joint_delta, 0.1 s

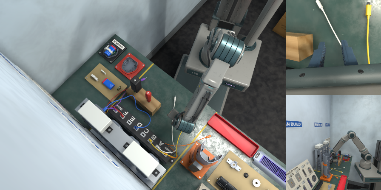R joints -6 33 -12 112 -11 55 18, 451 -82 97, -34 -23 -91, 21 92 -32, 31. Torso joints 465. Camera 804 -52 1351, -30 -17 -94, -37 93 -5

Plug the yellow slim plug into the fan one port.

R533542535449554591445500
